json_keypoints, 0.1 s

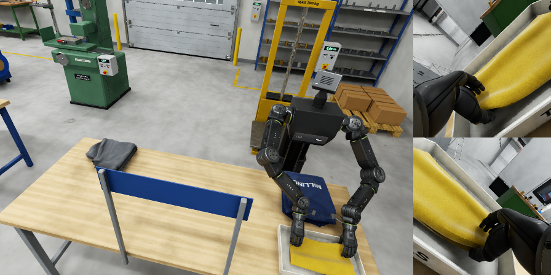R 593 -42 35, 11 -1 -99, 99 -4 11, 47, tips 12 10 104, 18 69 105, 3 69 105, -11 70 102, -23 71 92. L 600 183 36, 12 -1 -99, -99 3 -12, 47, tips 13 -10 105, 18 -69 106, 3 -69 105, -11 -69 102, -23 -72 92. Base. Camera 1355 -468 1155, -81 -10 -58, -17 98 7
{"right": {"points": [579.7, -41.2, 154.5, 560.4, -40.7, 31.5, 626.5, -43.3, 39.1], "thumb": [12.4, 9.8, 104.3], "index": [17.8, 69.1, 105.1], "middle": [3.4, 68.7, 105.0], "ring": [-10.6, 69.5, 102.1], "little": [-23.2, 71.5, 92.1]}, "left": {"points": [585.2, 183.8, 154.9, 566.5, 184.0, 31.8, 632.8, 182.1, 39.8], "thumb": [12.6, -9.8, 104.7], "index": [17.5, -69.1, 105.5], "middle": [3.2, -69.3, 105.3], "ring": [-10.8, -69.5, 102.4], "little": [-23.1, -71.5, 91.9]}, "base": [0.0, 0.0, 0.000]}

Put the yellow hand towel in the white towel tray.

{"right": {"points": [586.7, -41.3, 162.2, 553.7, -40.2, 41.2, 627.0, -43.0, 43.4], "thumb": [12.5, 6.2, 104.3], "index": [17.8, 72.8, 105.1], "middle": [3.4, 72.5, 105.0], "ring": [-10.6, 73.1, 102.0], "little": [-22.7, 73.3, 92.1]}, "left": {"points": [592.7, 183.1, 163.2, 559.8, 183.8, 42.1, 633.6, 181.6, 44.5], "thumb": [12.6, -6.0, 104.7], "index": [17.5, -72.8, 105.5], "middle": [3.2, -72.9, 105.3], "ring": [-10.8, -73.2, 102.4], "little": [-23.0, -71.9, 91.8]}}
